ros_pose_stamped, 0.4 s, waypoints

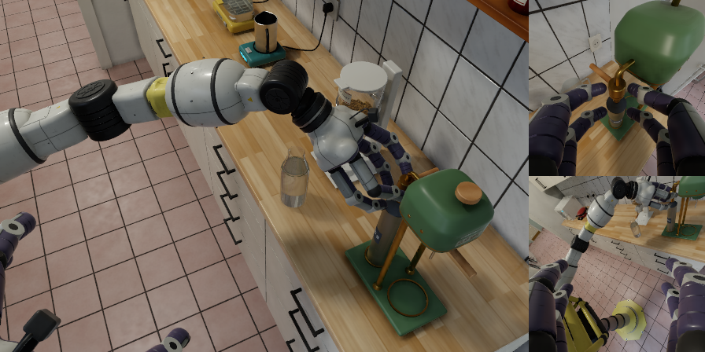R 509 -244 604, 33 71 -62, 60 -67 -44, 202, tips 29 -117 235, 29 116 235, -29 116 235, -29 -116 235. L 1110 -32 324, 60 -51 -61, -64 -77 1, 43, tips 30 34 234, 29 -35 235, -29 -35 234, -29 35 234. Camera 649 -522 1116, 19 60 -78, 95 -32 -1
right_pose: {position: {x: 0.5093, y: -0.2435, z: 0.6040}, orientation: {x: -0.869, y: -0.240, z: -0.282, w: 0.329}}
right_gripper: {position: 0.2017}
right_thumb: {thumb_x: 0.0295, thumb_y: -0.1166, thumb_z: 0.2346}
right_index: {index_x: 0.0295, index_y: 0.1164, index_z: 0.2347}
right_middle: {middle_x: -0.0295, middle_y: 0.1164, middle_z: 0.2347}
right_ring: {ring_x: -0.0295, ring_y: -0.1164, ring_z: 0.2347}
left_pose: {position: {x: 1.1101, y: -0.0319, z: 0.3243}, orientation: {x: 0.845, y: -0.304, z: 0.412, w: 0.153}}
left_gripper: {position: 0.0431}
left_thumb: {thumb_x: 0.0297, thumb_y: 0.0341, thumb_z: 0.2341}
left_index: {index_x: 0.0295, index_y: -0.0345, index_z: 0.2347}
left_middle: {middle_x: -0.0295, middle_y: -0.0346, middle_z: 0.2344}
left_ring: {ring_x: -0.0295, ring_y: 0.0352, ring_z: 0.2340}

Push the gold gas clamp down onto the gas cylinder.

right_pose: {position: {x: 0.5092, y: -0.2430, z: 0.6041}, orientation: {x: -0.868, y: -0.240, z: -0.283, w: 0.329}}
left_pose: {position: {x: 1.1112, y: -0.0320, z: 0.3208}, orientation: {x: 0.845, y: -0.303, z: 0.414, w: 0.150}}
left_gripper: {position: 0.0154}
left_thumb: {thumb_x: 0.0297, thumb_y: 0.0223, thumb_z: 0.2318}
left_index: {index_x: 0.0295, index_y: -0.0181, index_z: 0.2308}
left_middle: {middle_x: -0.0295, middle_y: -0.0187, middle_z: 0.2306}
left_ring: {ring_x: -0.0295, ring_y: 0.0204, ring_z: 0.2311}
